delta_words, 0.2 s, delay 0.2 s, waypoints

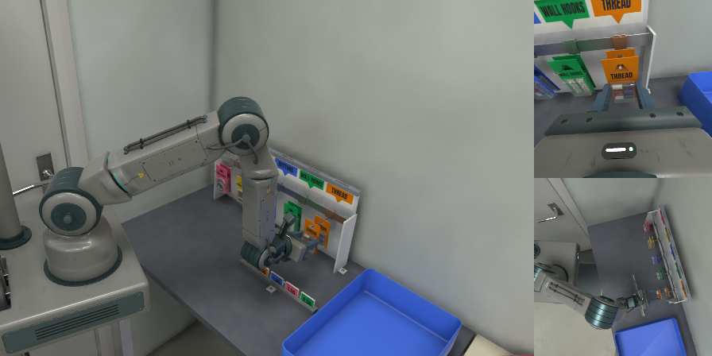R 179 772 1015, 64 31 70, 73 0 -68, 43. Base. Camera 906, 4 50 87, 100 -8 0

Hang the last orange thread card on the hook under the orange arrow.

R right 20 down 8 away 22 tipaway 2 tipright 2 close 2 B500500500
